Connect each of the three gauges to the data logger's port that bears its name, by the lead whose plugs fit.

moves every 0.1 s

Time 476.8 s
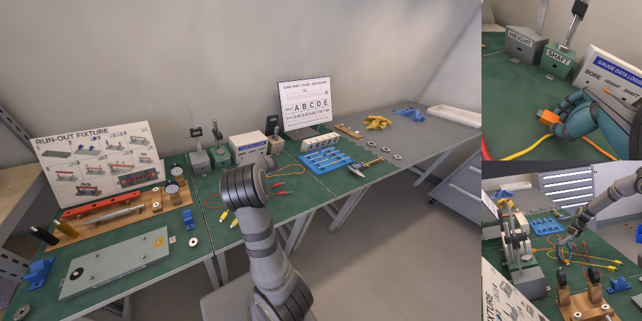C540 R504646389467594492477500597011t512526604i520550605m506550605e503564305

hold
R500498500
R500488500
R499476500
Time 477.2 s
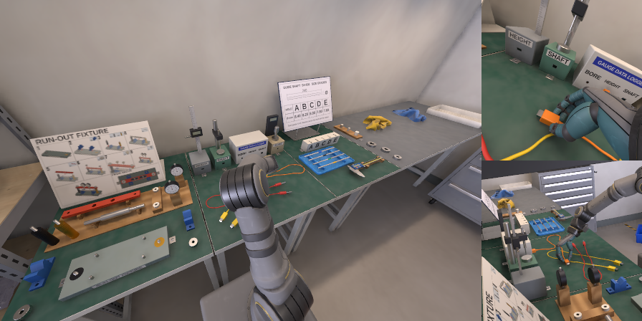C540 R504645389467594492477500597012t512526604i520550605m506550605e503564304

R496465500500504500500
R490462499500509500500e499487474
R480469497499519500500
R471480496499527500500
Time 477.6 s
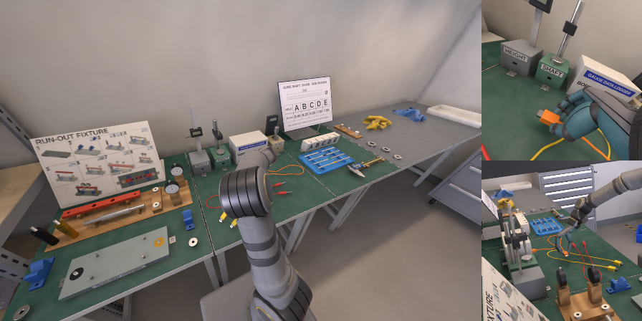C540 R501633389466594495486500599012t512526604i520550605m506550605e504560297

R465490495499532500500
R463495495500534500500t503515495i498491497m499491496
R462498495501535500500t503517495e442523467
R461497495501535500500t504519493i498489496m499490495
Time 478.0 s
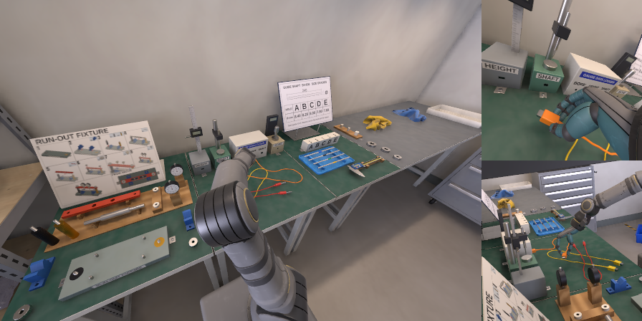C540 R489631388467594507524501597012t512526604i520550605m506550605e493561285

R460496495501535500500
R460496495501535500500t503518494
R460497496501536500500
R460498496500536501500
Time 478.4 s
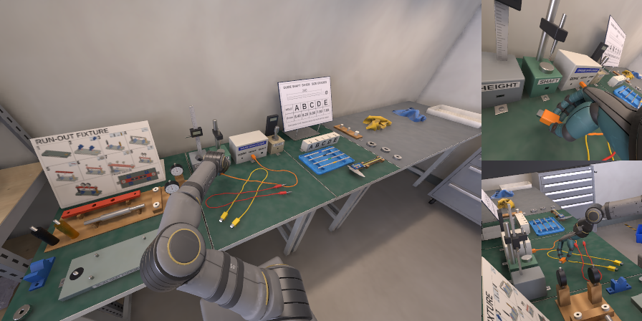C540 R476630386473594520560500580011t513526604i521550605m506550605e470580276

R460500496500536501500
R462503497500535501500
R467511501501529500500
R474518506501522500500
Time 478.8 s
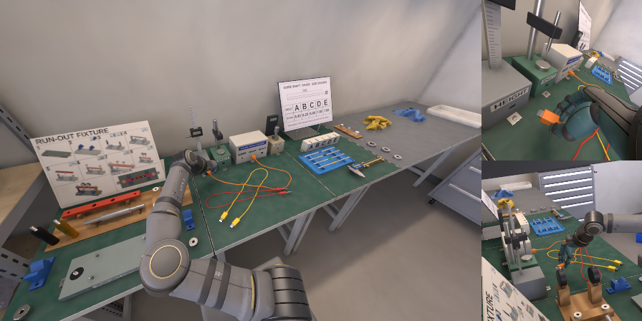C540 R463630386483594529586500551011t513526604i521550605m506550605e463597279

R483524510500513500500
R490524511
R496517508t503512497i498492498m499492497
hold
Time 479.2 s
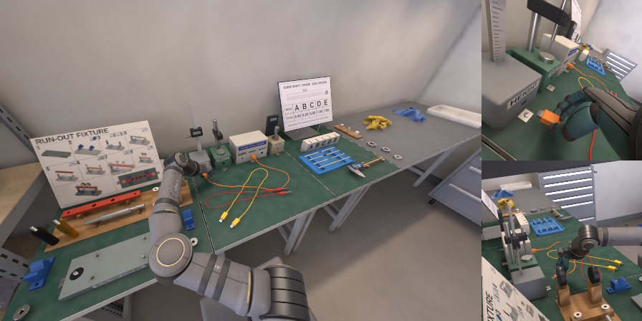C540 R459638388487594531592500540012t513526604i520550605m506550605e462603285

Rt503513496i498492497
Rm499493497
hold
R500499501
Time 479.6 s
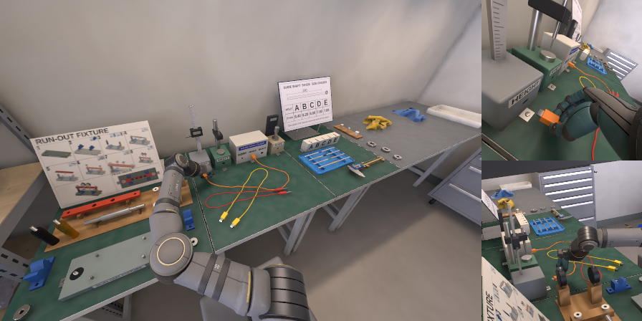C540 R458639389486594531591500540012t513525604i520550605m505549605e462603286

R498499505501503498500
R496499510501506496500
R494499514502509494500
R494499515502509494500
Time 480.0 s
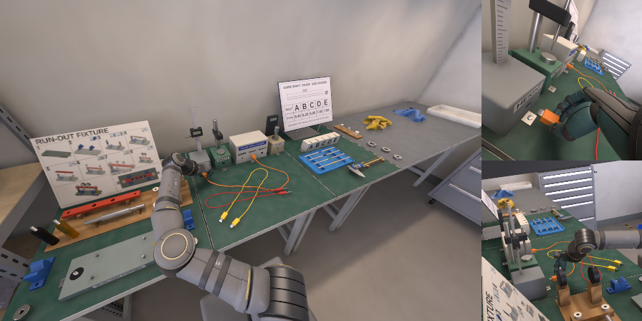C540 R457639391491594533593496536012t513525604i520550605m505549605e463605290

R494500513501507495500
R496500510
R497500508
R498499507
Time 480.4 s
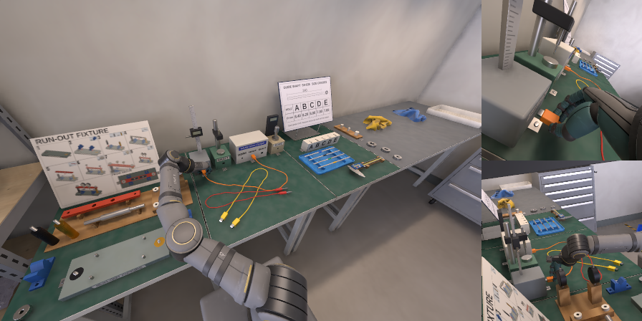C540 R456639395498594534595491530012t513525604i520550605m505549605e466607298

R499499505
hold
Rt502514496i498491497
Rt502516495i498490497m500492496
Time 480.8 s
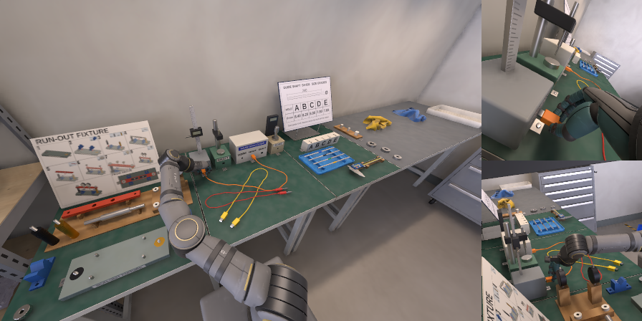C540 R455638396498594534595492530012t512525604i520550605m505549605e467607300

Rt503518494i498489496m500491495
R500500501501500500500t503519493
hold
hold
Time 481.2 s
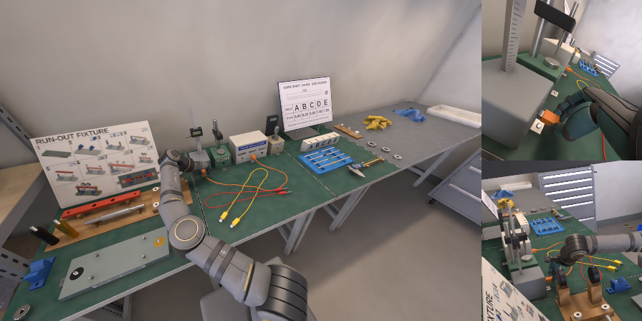C540 R455639396498594534595491529011t512526604i519550605m505549605e466607300

hold
hold
hold
R503499496
R505499492
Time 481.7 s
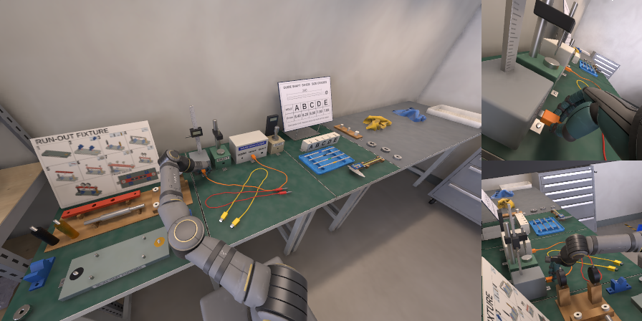C540 R455639395498594535595491529011t512526604i519550605m505549605e466607299

R505499491t503515495i499490496m500492496
Rt502512497i499491497m500493497
hold
hold
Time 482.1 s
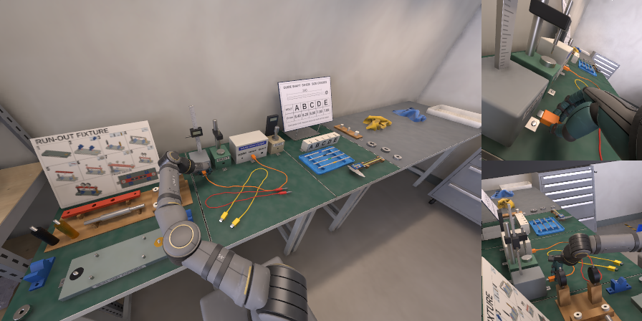C540 R456638393498594535595491529012t512525604i520550605m505549605e465607296

Ri498492497
hold
hold
R501499500
hold
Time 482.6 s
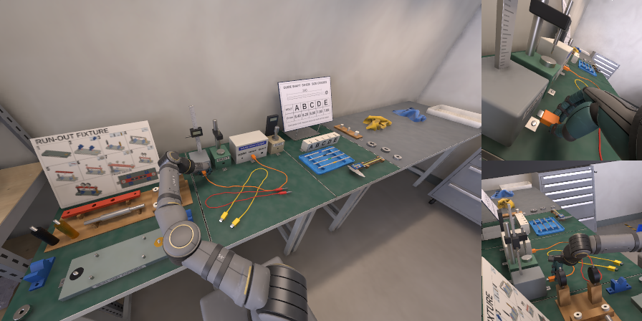C540 R456638393498594535595491529012t512525605i519550605m505549605e465607296

Rt503514496m500494497
hold
hold
hold
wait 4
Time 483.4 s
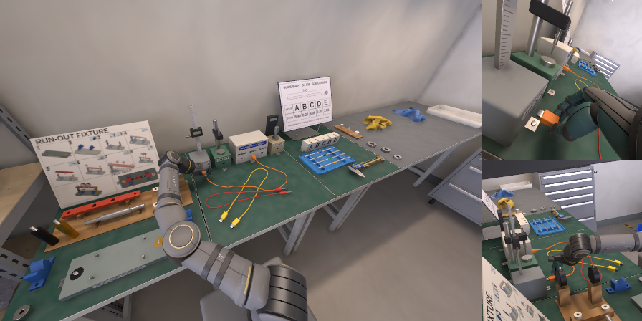C540 R456638393498594535595491529012t512525605i519550605m506549605e465607296

R502500501 B500501500
R503500502 B500503500
R505500502 B500505500
R506499503e500503501 B500507499
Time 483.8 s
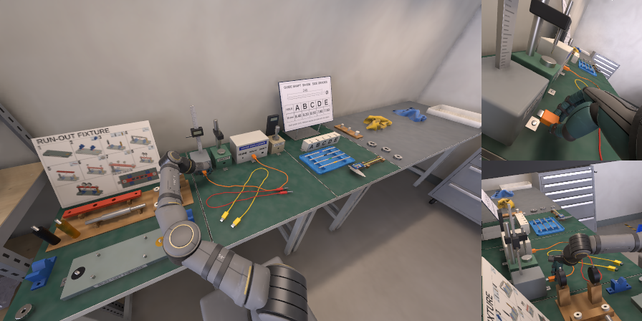C540 R457638394498594535595491530012t512525605i519550605m506549605e465607296

R508499504 B500508499
R510499505 B499509499
R511499505 B499510499
R512499506 B499512499
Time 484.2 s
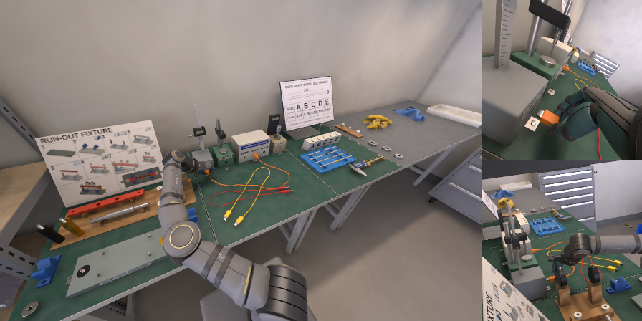C540 R460638395498594535595491530012t512525605i519550605m506549605e465608296

R513500507 B500513499
R514500508 B500514499
R516500508 B500515499
R516499508500499500500 B499516499
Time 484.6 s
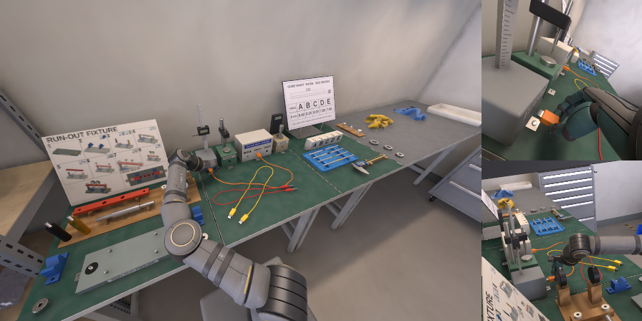C540 R465638398498594535595491530012t512525605i519550605m506549605e466607297

R517499508 B499517499
R517499508 B499518499
R518500509 B500518498
R518500509 B500518498
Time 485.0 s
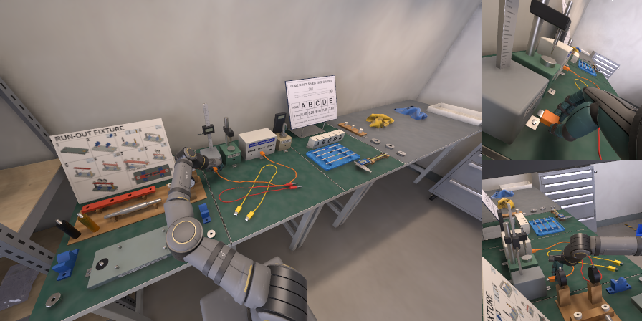C540 R470638401498594535595491530012t512525605i519550605m506549605e467607298

R518500510 B499518498
R518500509 B499518499
R518499509 B499518499
R518499509 B500517499
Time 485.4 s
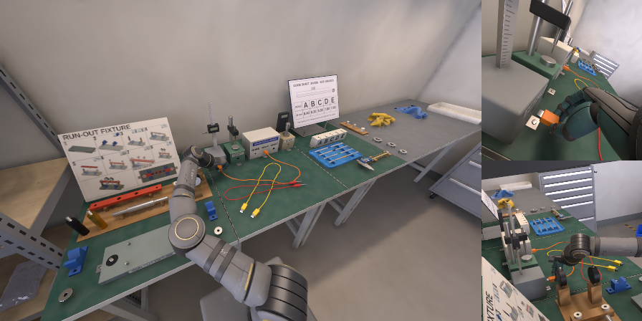C540 R476638404498594535595491530012t512525605i519550605m506549605e468606300

R517499509e503502506 B499517498
R516499508500499500500 B499516499
R516500508 B499516499
R515500507 B500515499
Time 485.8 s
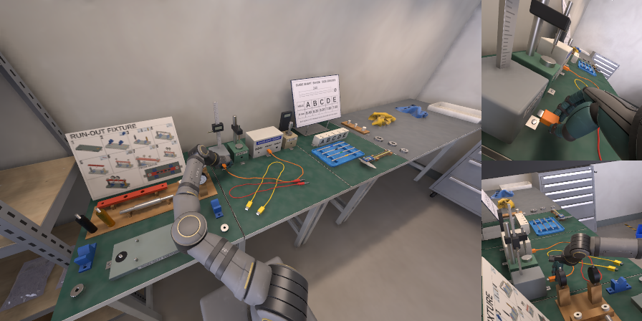C540 R481638406497594534595491531012t512525605i519550605m506549605e468606302

R515500508 B500514499
R512500507 B500512499
R512499506 B499511499
R510500505 B499509499
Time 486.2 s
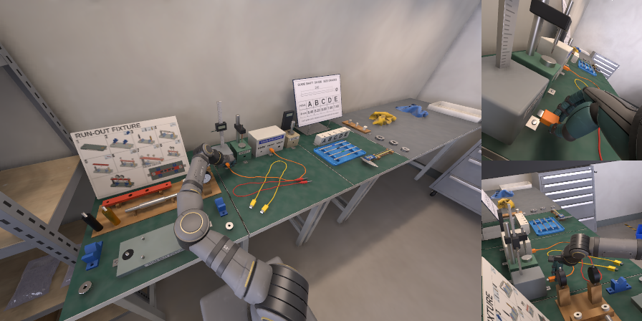C540 R486639409497594534595491531012t512525605i519550605m506549605e469606304

R509499504 B500508499
R508500504 B500507499
R506500504 B500506500
R504499502
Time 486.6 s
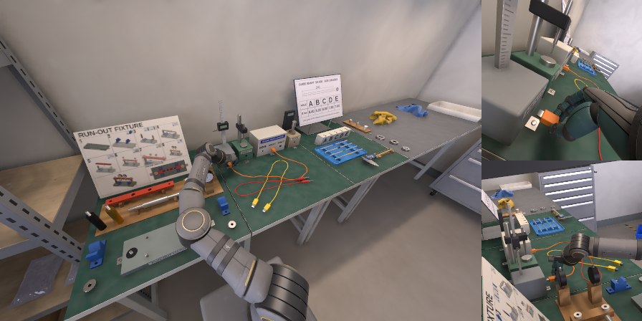C540 R488639410497594535595491531012t512525605i519550605m506549605e470606305

R503499501 B500502500
hold
hold
hold
hold
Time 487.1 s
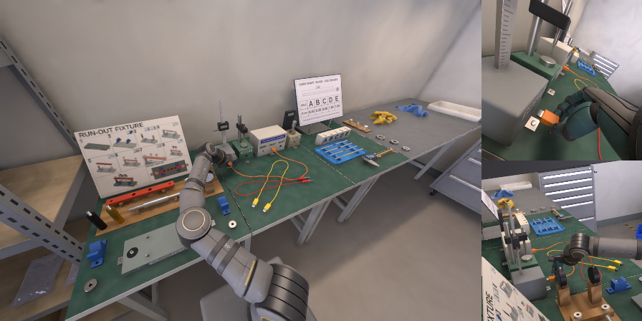C540 R488638410497594535595491531012t512525605i519550605m506549605e470605305

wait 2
R501501504497499504500
R500501508494498507500
R499501510494498508500
R498500509
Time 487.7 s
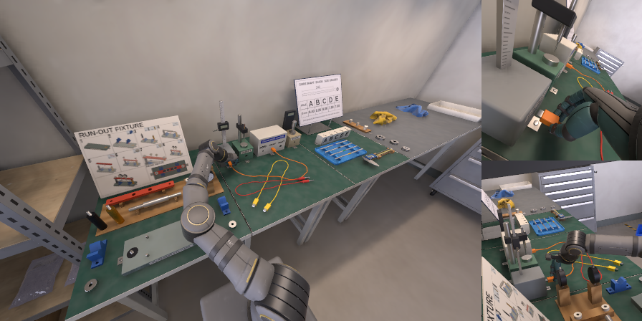C540 R488639412492595530594498533012t512525605i519550605m506549605e473603309

R498500506
hold
hold
Rt503516495
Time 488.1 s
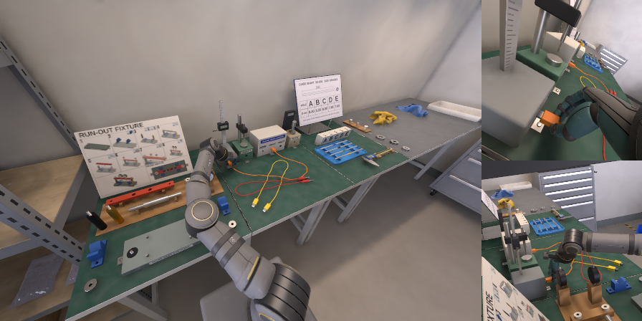C540 R487639413490595529594500533012t512525604i519550605m506549605e474603311

Rt503518494i499491496m499492496
R500500500t504520493i499490496
R503500495m499491496
R506500490
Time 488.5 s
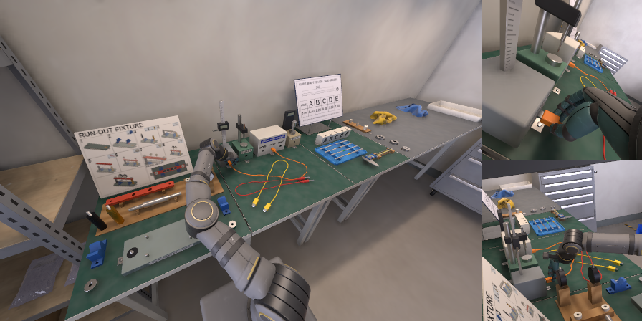C540 R487639413490595529594500533011t512525604i520550605m505549605e474603310

R506499490t503513496i499492497m500494497
hold
R502499498
hold
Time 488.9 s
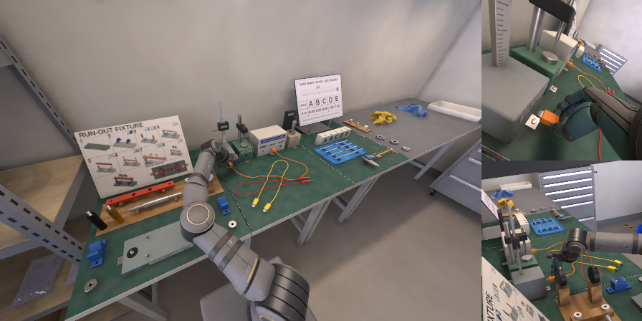C540 R489639410490595529594500533012t512525604i520550605m506549605e472602307

hold
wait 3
R498500503502502498500
R495500506503503497500
R494500508
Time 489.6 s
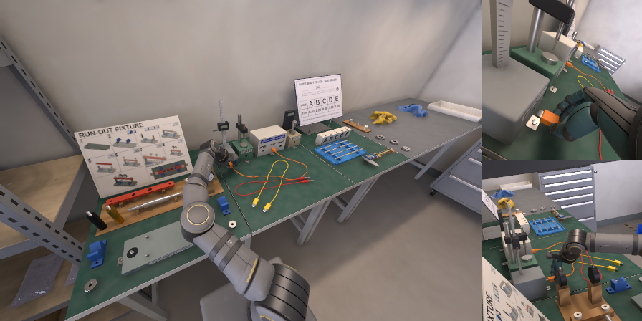C540 R488639411492595531595498532012t512525604i520550605m506549605e472603308

R496500508502501499500
R498500505
hold
hold
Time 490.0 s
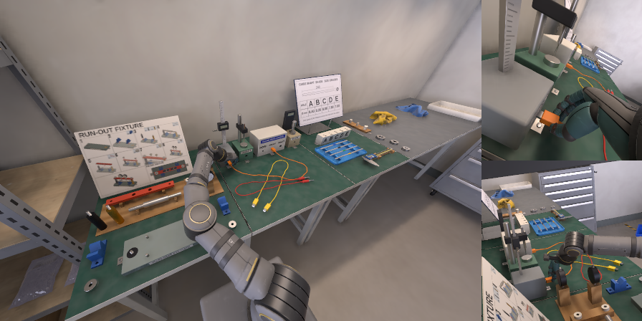C540 R487639413493594532595496531012t512525604i520550605m506550605e473604309

Rt504515496i498491497m499492497
Rt504517495i498490496m499491496
Rt505519494i498489496
Rt505523491i497486494m499488494
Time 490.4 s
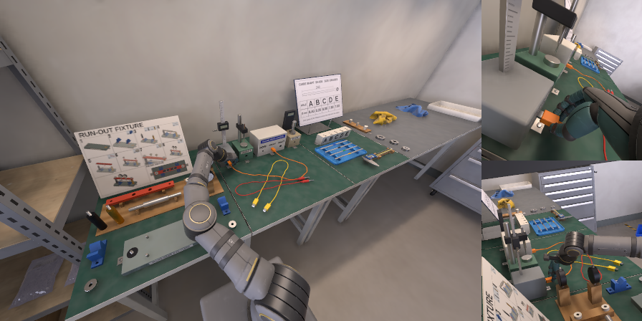C540 R487639413493594532595496531011t512526604i520550605m506550605e473604309

R498500503t507536481i496480490m498482490
R495500505t508540475i495477488m498479487
R493500507t508541474i496475487m498477486
R491500508t508540475
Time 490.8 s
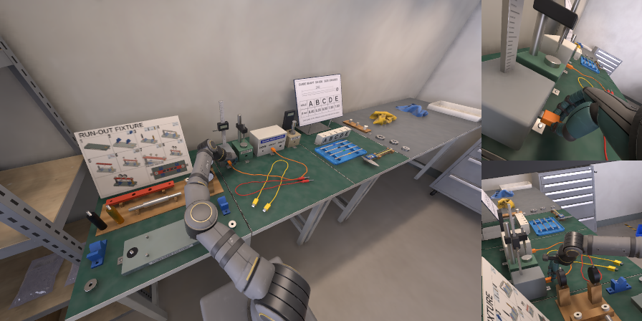C540 R486639414493594532595496530010t511528604i520550605m505550606e474605311

R490501510m498476485
R488502510t509540474i496476488
hold
hold
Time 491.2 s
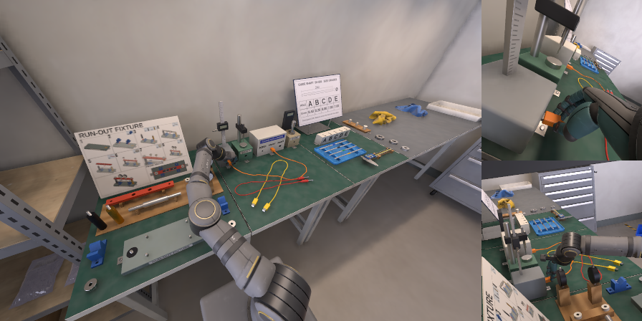C540 R485639416495595532596496529009t508530603i520551606m504552607e475605314

R489502506
hold
hold
R488502507
R486502508
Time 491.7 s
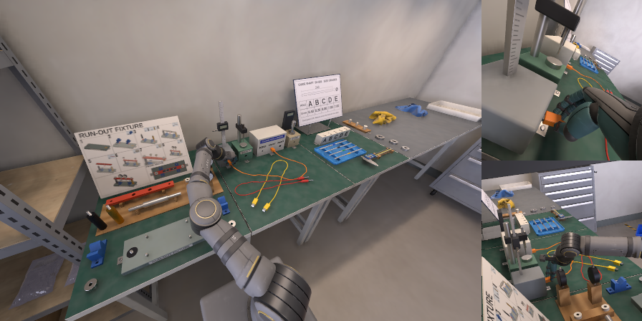C540 R485639416495595532596496528009t507531602i521551606m504553607e475605314

hold
R486502508t512537476
hold
hold
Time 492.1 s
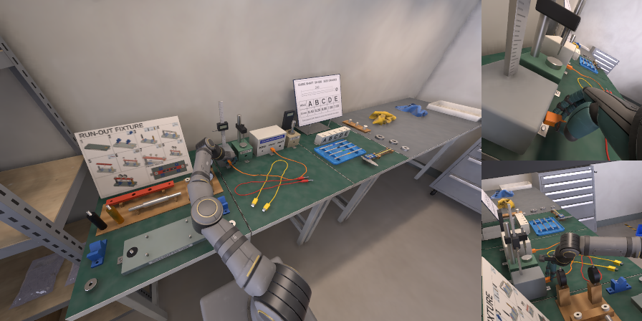C540 R485639416495595532596495528008t506532602i521552606m504554607e476606315

hold
R486503507
R485503506
R484504505
R484504505
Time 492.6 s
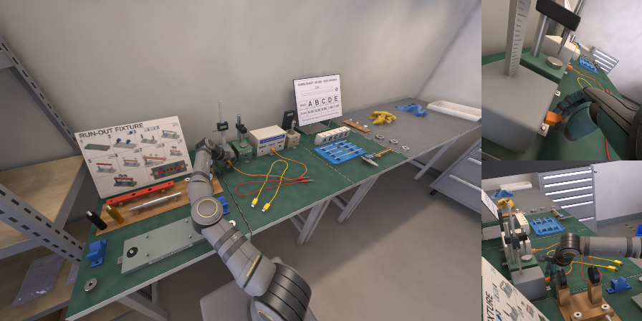C540 R485639416496595532596495528008t506532602i521552606m504555607e476606315

R484504505
hold
hold
R487503504
R489502502
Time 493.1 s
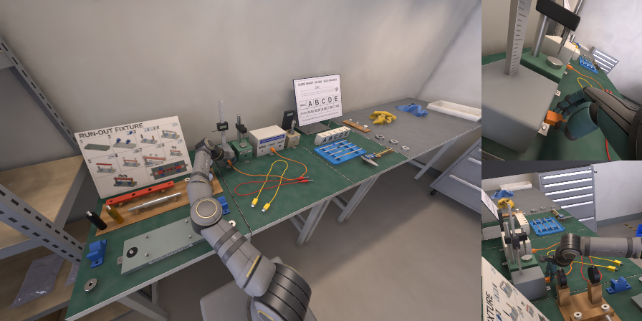C540 R485639416496595532596495528008t506533602i521553606m504555607e475606315

R492501501
R493500500
R493500500
hold
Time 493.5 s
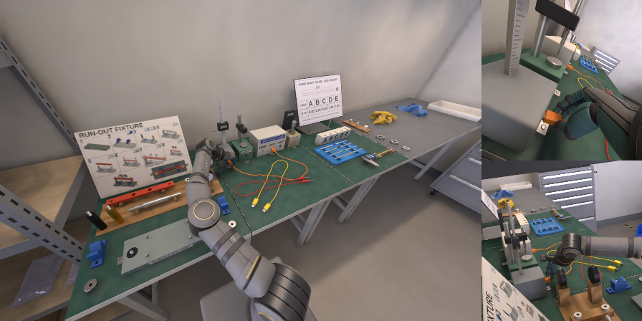C540 R485639415495594533596495529008t508533602i522553606m505555607e474605312

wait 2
R493501501t509530482i494477490m499474487
R494501501t507524487i495480492m499478489
R495501501t506518492i495484494m499482492
R495501501t505513495i495487495m499485493
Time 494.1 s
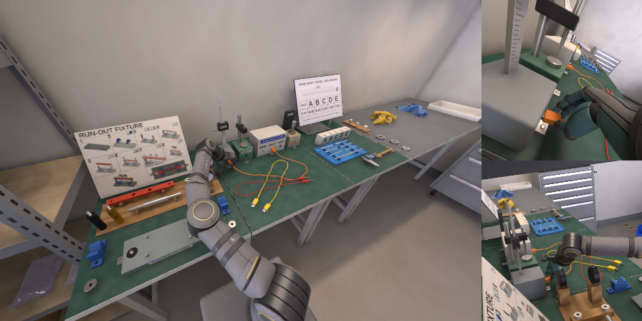C540 R486639415494594533596496529009t509532602i522554606m505554607e474605312

R496501501t504510497i497488496m500486495
R497501500t504509497i497489497m501489496
R498501500t503508497i497491497m501490496
Rt502508498m501492497
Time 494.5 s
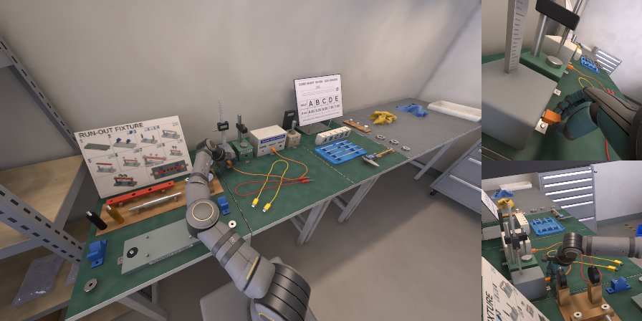C540 R486639414494594532595496530011t510529603i521553606m505553607e474605311

Rt502507498i499492498
Rt501507498
Ri499493498m500493498
Rm500494498
hold
Rt500511496m500493497
R495501502t502520492i497488496m500488495
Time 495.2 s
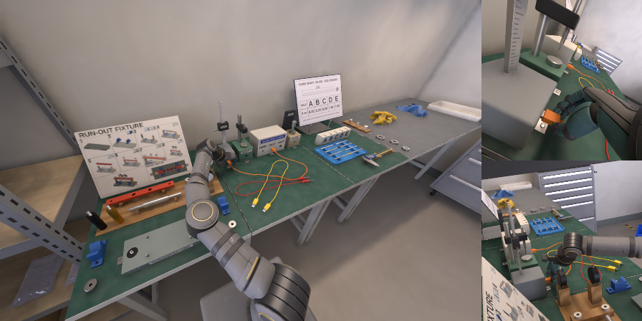C540 R486639414493594532595496530011t510529604i521553606m505552607e474604311

R493501503t503528486i496483493m499484492
R491501505m499483492
R489501506
R488501507i498482493
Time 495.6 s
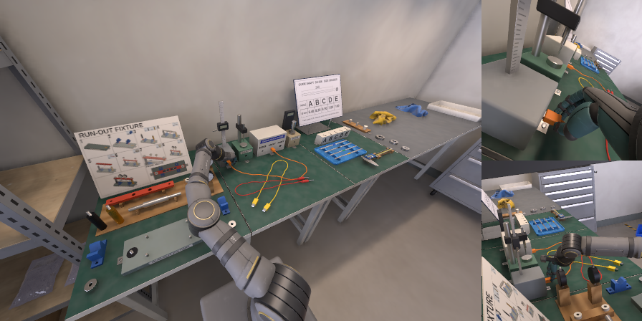C540 R485639415494595532596496529010t508531603i519554606m504554607e474605313

R487502508t508524488i498480492m500480490
hold
R488502507
hold
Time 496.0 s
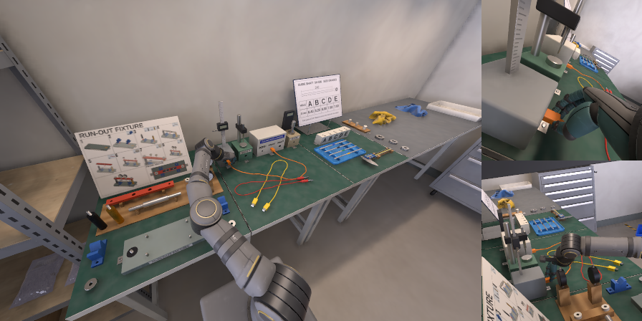C540 R484639416495595532596496528010t511530603i524553606m507553606e475605315

hold
hold
R492502506t504523490i494483494m497482492
R496501504t503516494i494486496m498485494
R499501502t503512496i495488496m499487495
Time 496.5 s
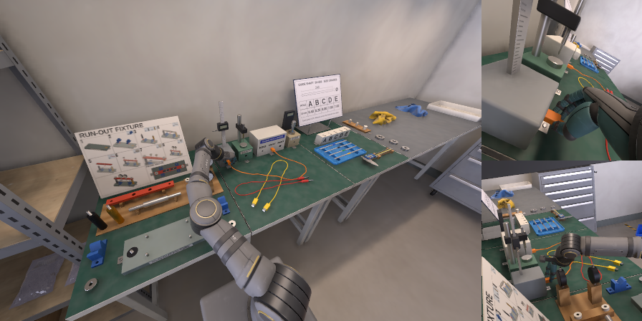C540 R484639415494595532596496529010t510530603i522553606m505553606e475605314

R502501499t503509497i497489497m500489496
R502501498t503507498i498491497m500490497
Rt502506499i499492498m500492498
Rt501506499i499494498m500494498
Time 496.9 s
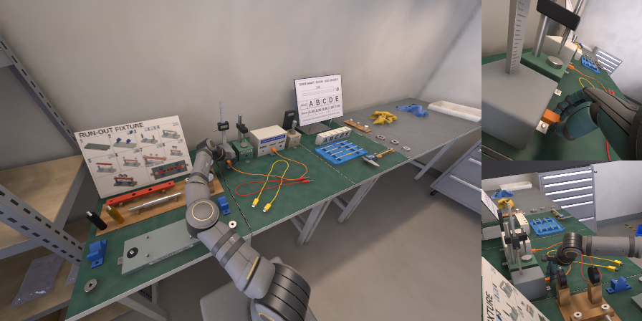C540 R486639414493594533595496530012t512527604i521552606m506551606e474604311

R500500499t500505499
hold
Ri499495499m500496498
Rt500505499
Rt500503499i499496499m500497499
Rt500501500i500499500m500499500
R500500499t500499500i500500499m500501500
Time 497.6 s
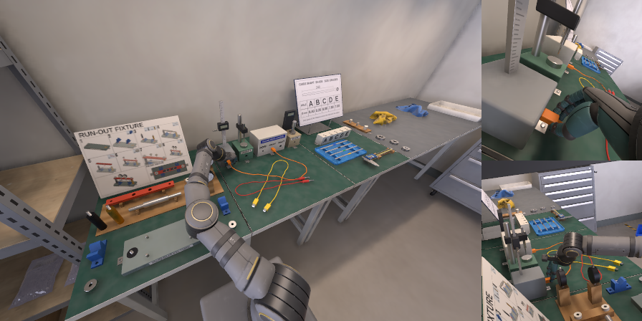C540 R486639414493594532595497531013t513526605i521553606m506551607e474604310

R501500498t500499500i500501500
R501498498t500498500i500502500m500502500e498502499
R503489495t500497500i499502500m500503500e497498496
R505480491t500494500i499505499m500507500
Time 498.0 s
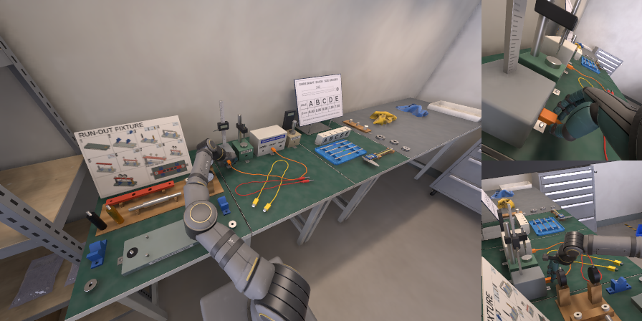C540 R486637413493594532595497531018t512524605i521556606m506554606e473604310

R509474482t500490500i499509499m500512499
R512474475t500488500i499511499m499513499
R514481471t500492500
R514489473m500504500
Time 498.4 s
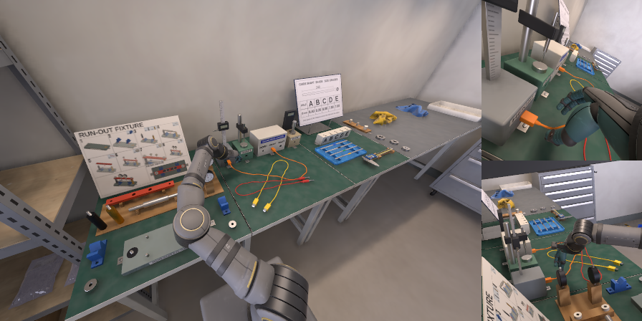C540 R490630405493594533595497531041t512513605i520566605m505567606e470599303

R510496482i500501500m500501500
R505499491
hold
hold
hold
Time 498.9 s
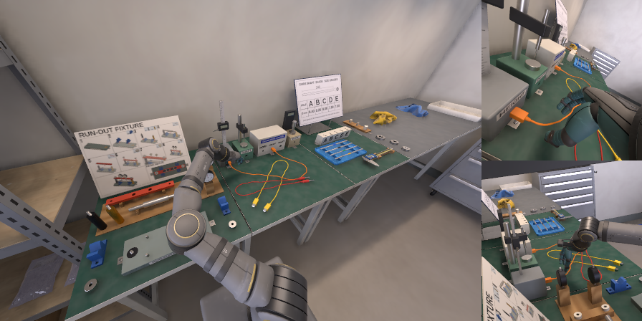C540 R492629401493594533595497531042t512512605i520567605m505567606e468597298

hold
Rt500497500i499503501m500496498
Rt500491501i497511501m499482489
Rt501483500i495518500m499472473
Rt500481499i494518498m500476465
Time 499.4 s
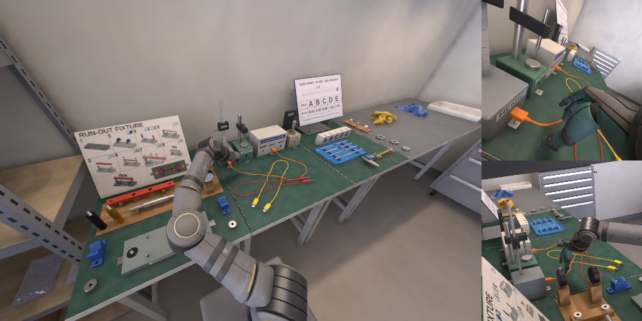C540 R492629401493594532595496531047t512504605i517577607m504550595e468597298

Rt500485498m501486471
Rt500492498i497505498
Ri499502499
Rm500500496
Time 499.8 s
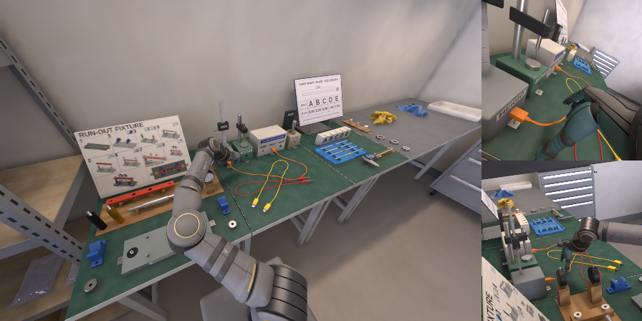C540 R492629401493594532595496531059t513490603i513587604m505536566e468597298

Rm500501496
hold
hold
B500499500
B499493500
